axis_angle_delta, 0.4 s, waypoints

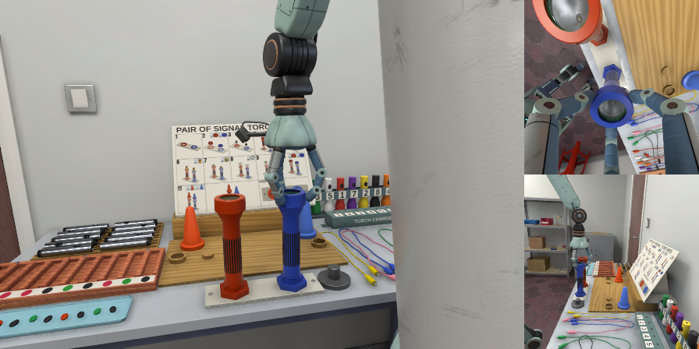R 363 -1 197, 0 0 -100, 42 -91 0, 51, tips 0 -33 146, 29 17 146, -29 17 146. Base. Camera -134 303 351, 88 -43 -19, -45 -89 -3

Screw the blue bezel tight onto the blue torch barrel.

position: 0.0 0.0 0.0; rotation: -0.01 0.00 -1.00 54.9; gripper: 3.6; thumb: 0.0 1.5 -0.5; index: -2.0 -1.0 -0.7; middle: 1.8 -1.0 -0.8
base: 0.0 0.0 0.0
